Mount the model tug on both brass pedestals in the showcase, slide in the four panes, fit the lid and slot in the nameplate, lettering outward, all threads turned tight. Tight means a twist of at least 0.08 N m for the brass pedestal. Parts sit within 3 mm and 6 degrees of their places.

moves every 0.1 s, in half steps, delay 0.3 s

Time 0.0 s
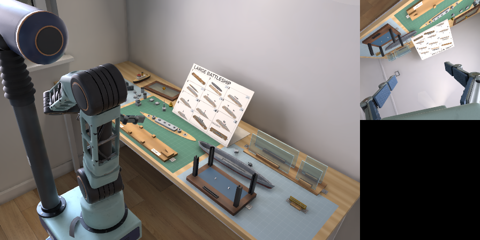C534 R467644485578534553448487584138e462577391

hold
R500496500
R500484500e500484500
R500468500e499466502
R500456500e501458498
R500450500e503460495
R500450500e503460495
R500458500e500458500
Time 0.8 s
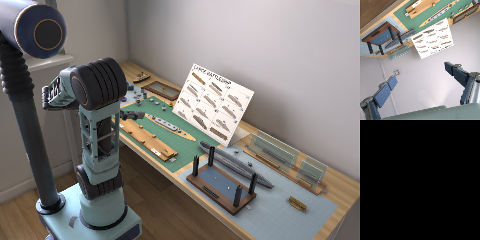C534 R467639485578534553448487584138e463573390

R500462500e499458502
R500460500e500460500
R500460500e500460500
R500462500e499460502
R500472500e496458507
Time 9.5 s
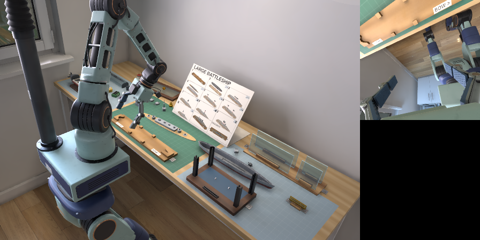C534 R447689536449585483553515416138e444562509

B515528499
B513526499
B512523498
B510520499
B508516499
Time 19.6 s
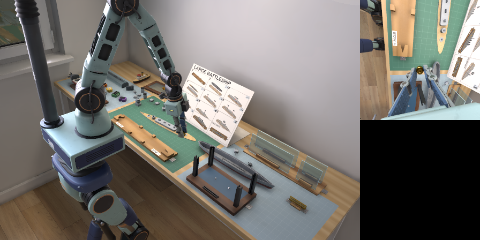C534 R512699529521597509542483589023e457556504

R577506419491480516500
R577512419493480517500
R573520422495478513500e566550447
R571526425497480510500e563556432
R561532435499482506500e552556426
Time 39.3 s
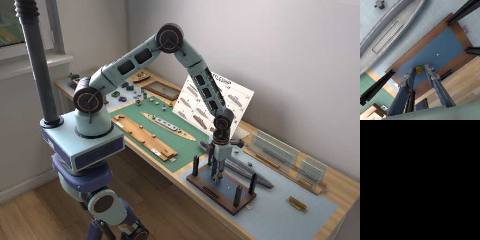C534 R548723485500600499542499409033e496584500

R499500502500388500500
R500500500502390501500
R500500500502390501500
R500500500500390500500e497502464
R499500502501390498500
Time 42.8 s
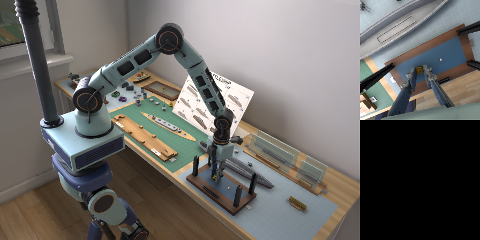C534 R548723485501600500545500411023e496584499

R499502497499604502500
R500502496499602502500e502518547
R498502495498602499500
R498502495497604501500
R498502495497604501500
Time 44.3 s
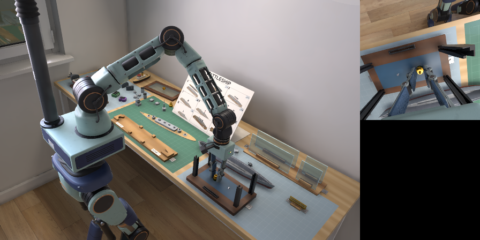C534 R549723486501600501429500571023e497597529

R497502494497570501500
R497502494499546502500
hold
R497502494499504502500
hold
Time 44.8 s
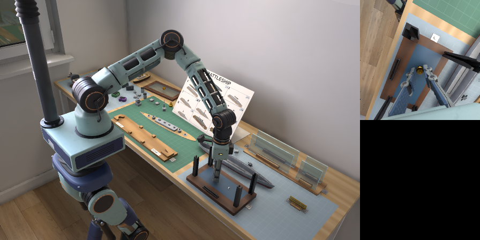C534 R549723486501600501509499600023e496603536

R500500500500500500500
hold
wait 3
R500500500500500500510
hold
hold
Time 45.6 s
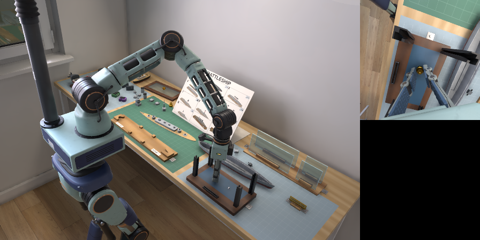C534 R549723486501600501523499597023e497604536

hold
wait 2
R497476496497500501503
R497448494
R496428498500498500500
R495424504500490500500
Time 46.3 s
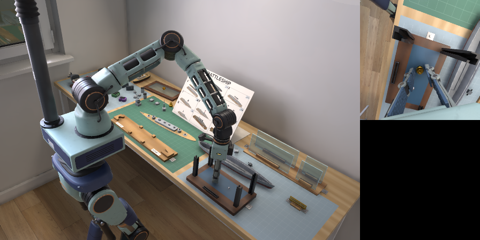C534 R549723486501600501523499597033e497604536

R483430518500464500500
R467440530499438497500
R459454541498428495500e436434513
R457466549497426494500
R460478556496426491500
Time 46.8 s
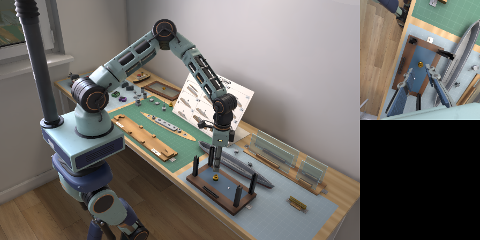C534 R548707486501600500517500599036e489592537

R460486560495426488500
R461492563494426485500
R462496564494428483500
R464500565494428483500
R466500566494428483500
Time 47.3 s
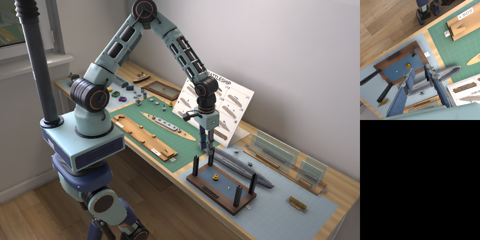C534 R537697499509600500451505587036e470574538

R468500567492428482500
R468500567490428481500
R468500569488428484500
R470500570487428491500
R469500572486428492500
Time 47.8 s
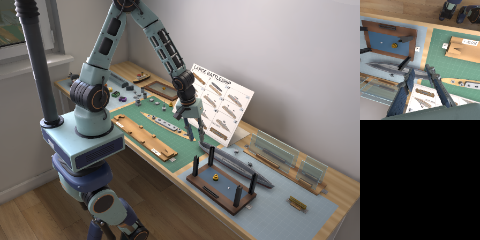C534 R526697518527596505408524530036e455560528

R469500572485426494500
R472500571486428492500
R472500576486426492500
R474500572487428491500
R474500575485428490500
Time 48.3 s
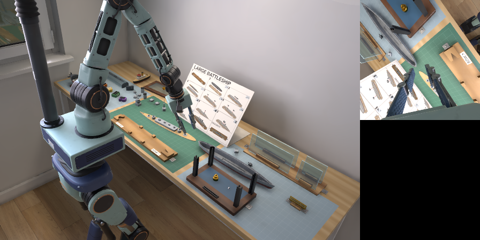C534 R518697536532594512411534469036e450557521

R475500573486428488500
R474500575486428488500
R477498574486428488500
R476500576486428488500
R478500577487428486500
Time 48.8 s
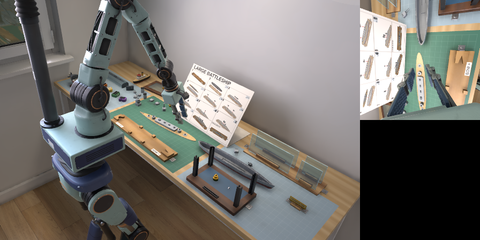C534 R511697558529594520462530412036e450557524

R479500575487428486500
R479500575486428483500
R479500575486428483500
R481500576485430485500
R483502575483430489500
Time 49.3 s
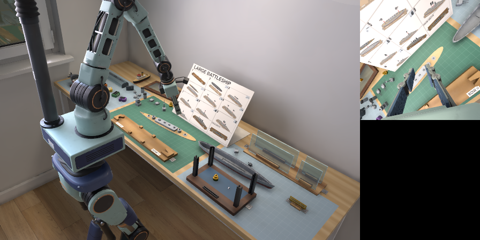C534 R505697578526593526531517406036e449559530

R484502574479430493500
R485502572474430497500e510530544
R485502572475430500500
R487504573475430500500
R489506569478432499500
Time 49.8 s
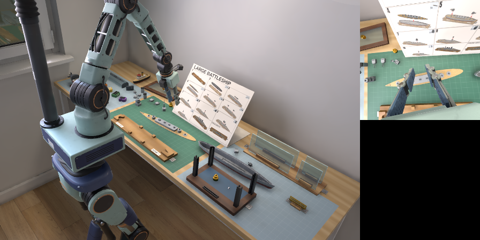C534 R500698599519595525584497446036e450564538

R488510571480430503500
R494514570482430504500
R495520571485428503500
R495526571487426502500
R497532567490426501500
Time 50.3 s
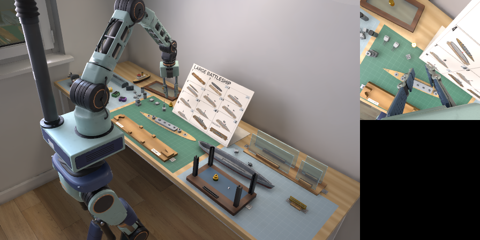C534 R497699616508599512600492504036e457576551

R500542562494426503500
R502554554496430503500
R502562533500456500500
R498560515503484499500
R500536504
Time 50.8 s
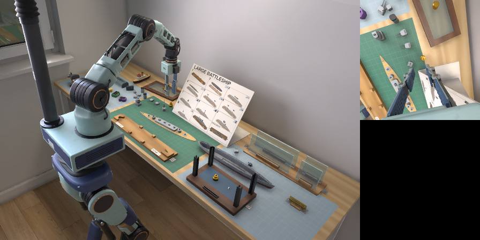C534 R496707636500600499569501573036e465598564

hold
hold
hold
R500500500500500500500
hold
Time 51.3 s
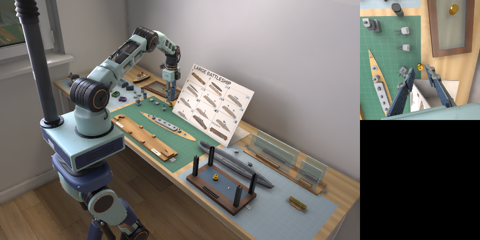C534 R496718641500600499552501585036e467610569

hold
R501520498
R504540497503500499500
R504546497
R504536497
R501520498
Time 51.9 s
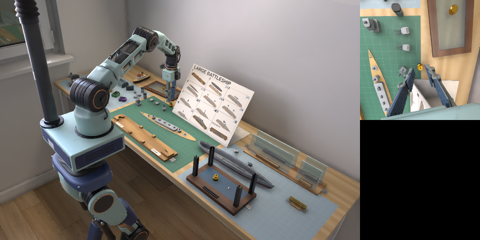C534 R496720641500600499552501585036e468610569

R500506500
hold
R500500500
R500500500500500500480
hold
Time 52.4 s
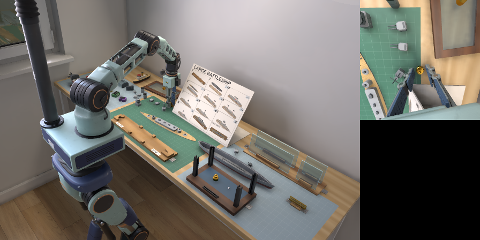C534 R497727640500600500552500585036e469614570

hold
hold
hold
hold
hold
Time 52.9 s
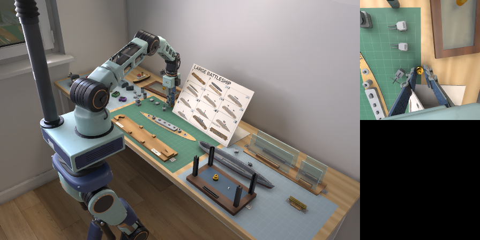C534 R497727640500600500552500585023e469614570

hold
R502480501
R502460501
R500438500
R499428497
R500416491500498500500
R499414477500496500500
R502418451503492499500
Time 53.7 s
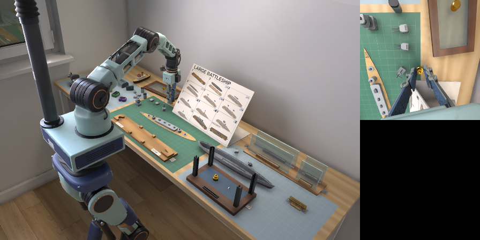C534 R497720640500600500552500585023e468609568

R505430425506490497500e490396431
R512446408513490493500e485392416
R517460400516490488500e484400409
R522476398517490486500e482416408
R526486395518490485500
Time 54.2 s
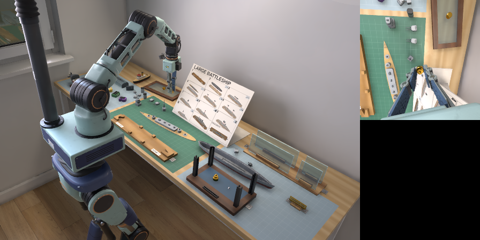C534 R497698630502600504548496588023e466587556

R530494396518490480500
R532498397515490476500
R536500399509492480500
R540500399502492483500
R543500398495492488500
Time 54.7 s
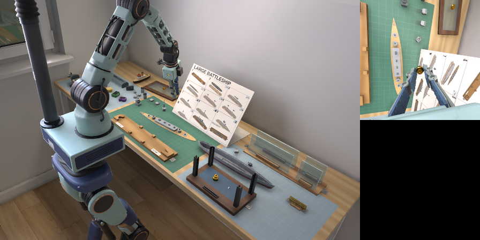C534 R504692603516596522537473589023e460565532

R542500400490492490500
R544500401488494493500
R546500400488494493500
R548500401488492493500
R548500401486492492500
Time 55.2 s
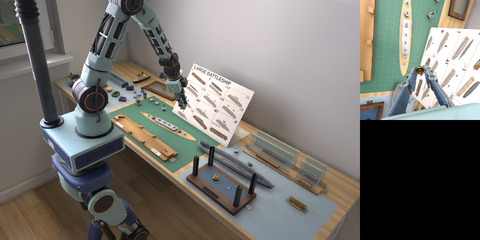C534 R514692575528592526525467591023e458558517

R548500401486494492500
R550500402488494493500
R550498402488492493500
R550498402487492495500
R549500404485492498500
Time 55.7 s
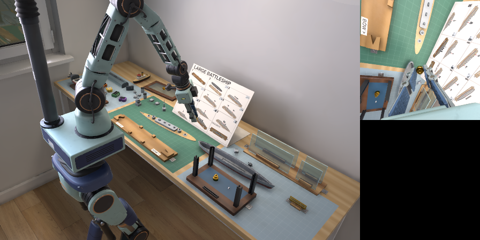C534 R525692550532593518517476595023e460557506

R550500402485492503500
R549502404484492512500e533516449
R548502401485492519500e542526445
R547508403489492524500e548534442
R545514402491492525500
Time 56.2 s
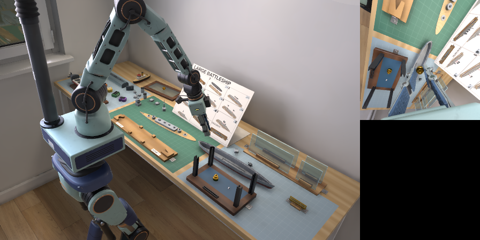C534 R538692523534594509509487599023e465559494

R544522403494490524500
R543528405495490522500e556564428
R539540409498490517500e550576413
R536548415498490512500e540582410
R528550429499492506500e529576422
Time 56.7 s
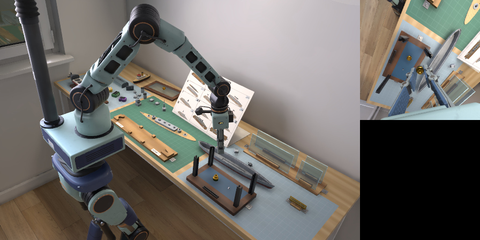C534 R552695494511599501501499600023e479569478

R522546448501494503500e520558447
R512526475500496500500
R503508495
R499500502
hold
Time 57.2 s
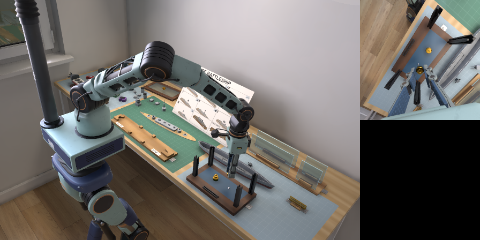C534 R560706474500600500493500600023e489590457

hold
hold
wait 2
R500516500
R499532502
R499540502
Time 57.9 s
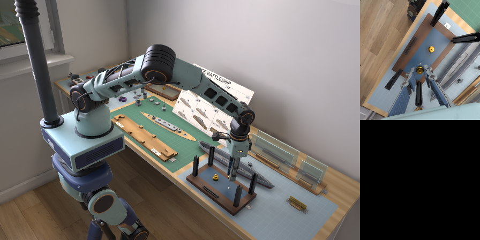C534 R561708472500600500492500600023e489590456

R499538502501500498500
R500536500
R500530500
R500516500
hold
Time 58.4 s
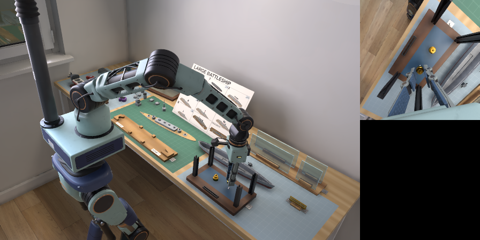C534 R560716472500600500492500600023e492594456

R500500500
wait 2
R500502500
R500506500
R500510500
R500510500
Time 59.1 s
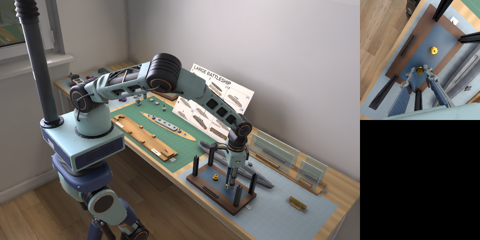C534 R560720472500600500492500600023e493596456

R499510502
R499510502
R500500500
hold
hold
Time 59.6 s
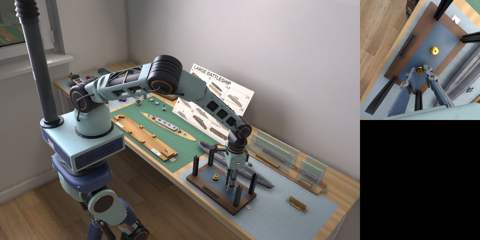C534 R561722472500600500492500600023e494598456

hold
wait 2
R499500502500546500500
R499500502500592500500
R499500502499610502500
R499500502501610503500
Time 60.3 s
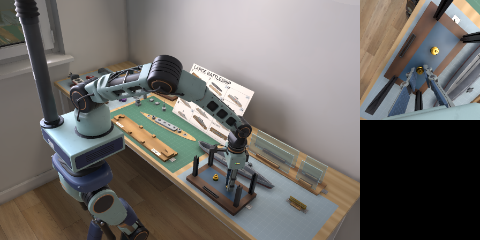C534 R561722472500600500492500600023e494598456

R499500502502610501500
R499500502500612500500
R499500502499610502500
R497500501499610502500
R497502501499612502500
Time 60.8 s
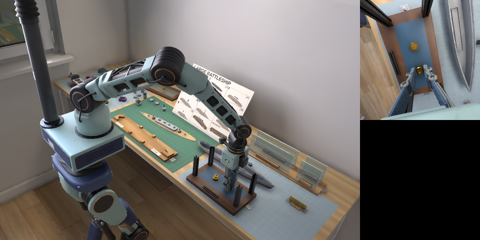C534 R561722472500600501578499563023e496594465

R497502501499610502500
R497502501499610502500
R498502499499612502500
R498502499499612502500
R498502499500610500500
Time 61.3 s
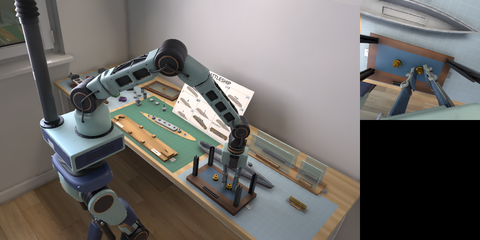C534 R561722472501600500593499464023e498591476

R498502499500612500500
R496502498499612502500
R496502498501610503500
R496502498500610500500
R496502498500610500500
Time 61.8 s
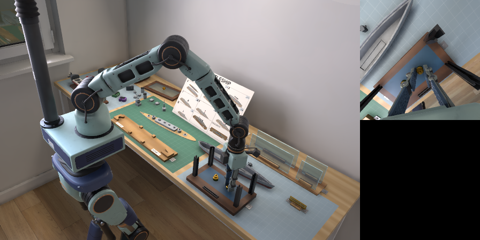C534 R561722472501600500526500403023e500591486

R496502498499612502500
R496502498499610502500
R496502498499612502500
R496502498499612502500
R496502498499610502500
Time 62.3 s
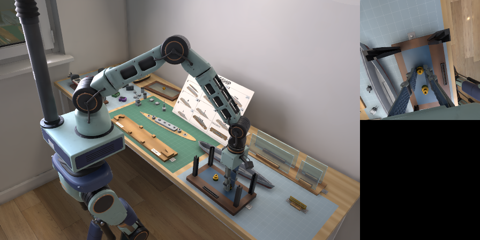C534 R561722472501600501429501429023e502593497

R495502497499610502500
R495502497499610502500
R495502497499612502500
R495502497499612502500
R495502497499610502500
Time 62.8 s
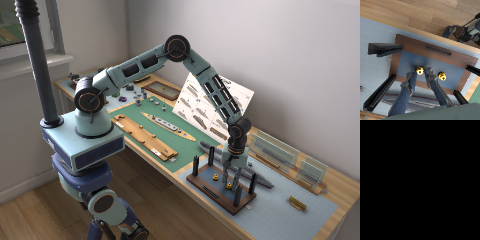C534 R561722472501600501406501535023e503596507

R495502497499602502500
R496502495499564502500
R496502495498524504500
hold
hold
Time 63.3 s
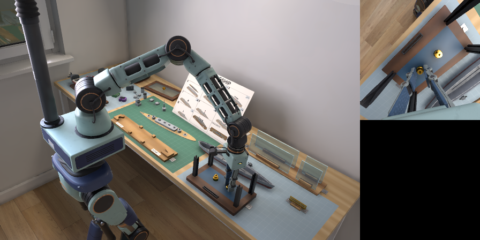C534 R561722473501600501482500598023e504601516

R500500500500500500500
hold
hold
hold
R500500500500498500510
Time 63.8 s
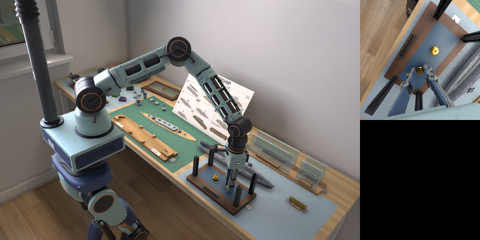C534 R561722473501600501493500600023e504603517

hold
R500500500500500500500
hold
R498500499500496500500
R496500498499462502500
R497502496499418502500
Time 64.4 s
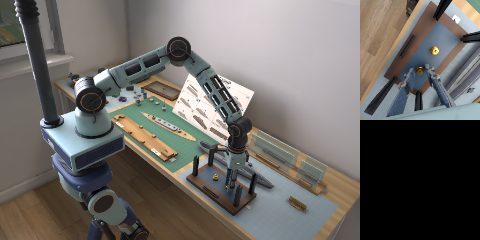C534 R561722473501600500493500600033e504603517

R499502497500394500500
R500500500502390501500
R499500502502388501500
R500500500500390500500
R500500500500388500500
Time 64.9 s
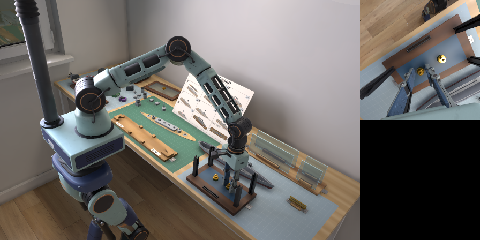C534 R561723472500600500454500589033e504600513

R500498500502390501500
R500500500502388501500
R500500500502388501500
R500500500500390500500
R500500500500392500500
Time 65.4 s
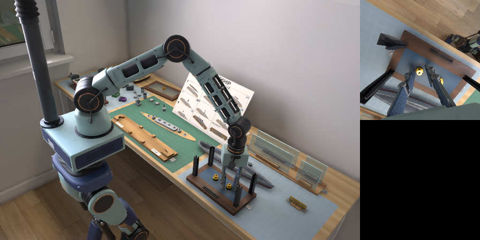C534 R560723472500600500400500494033e502595503

R499500502502388501500
R502498501502388501500
R503500499500390500500
R500500500500390500500
R499500502502390501500
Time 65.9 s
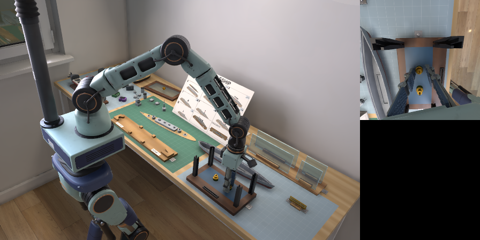C534 R560723472500600500456500410033e501592492

R500500500502392501500
R500500500500390500500
R500500500501388498500
R499500502501390498500
R500500500500390500500
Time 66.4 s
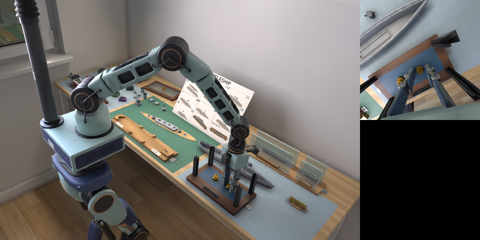C534 R561723472500600500555500417033e499591482

R500500500500390500500
R500500500500390500500
R500500500500390500500
R502500501500388500500
R500500500500390500500
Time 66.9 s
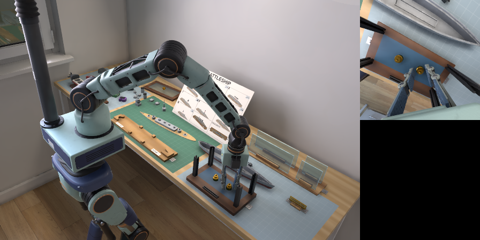C534 R561723472500600500600500506033e497592471

R499500502500390500500
R499500502500388500500
R500500500500394500500
R500500500500428500500
R502500501503472499500
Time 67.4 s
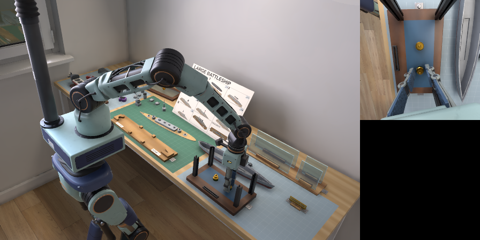C534 R560723472500600500544500590033e495595461

hold
hold
hold
hold
R500500500500500500483
